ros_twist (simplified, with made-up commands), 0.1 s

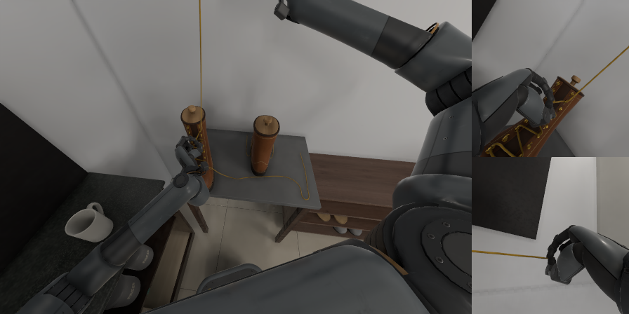R 590 -77 680, 71 70 -3, -62 65 44, 0, tips 17 41 108, 24 50 109, 6 45 65, -13 42 58. L 601 12 199, 83 -54 -13, -55 -79 -27, 0, tips 17 -40 108, 24 -51 110, 6 -45 65, -13 -42 58. Base. Camera 125 -21 629, 62 -17 -76, -27 -96 0

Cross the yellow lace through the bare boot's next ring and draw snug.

right_twist: {linear: {x: 0.000, y: 0.004, z: 0.028}, angular: {x: 0.00, y: 0.00, z: 0.00}}
right_gripper: {position: 0.000}
right_thumb: {thumb_x: 0.000, thumb_y: 0.000, thumb_z: 0.000}
right_index: {index_x: 0.000, index_y: 0.000, index_z: 0.000}
right_middle: {middle_x: 0.000, middle_y: 0.000, middle_z: 0.000}
right_ring: {ring_x: 0.000, ring_y: 0.000, ring_z: 0.000}
left_twist: {linear: {x: 0.043, y: -0.038, z: 0.041}, angular: {x: -0.02, y: -0.13, z: 0.44}}
left_gripper: {position: 0.000}
left_thumb: {thumb_x: 0.000, thumb_y: 0.060, thumb_z: 0.010}
left_index: {index_x: 0.010, index_y: -0.060, index_z: 0.010}
left_middle: {middle_x: 0.000, middle_y: 0.000, middle_z: 0.040}
left_ring: {ring_x: 0.000, ring_y: 0.010, ring_z: 0.030}
cmd_vel: {linear: {x: 0.000, y: 0.000}, angular: {z: 0.00}}
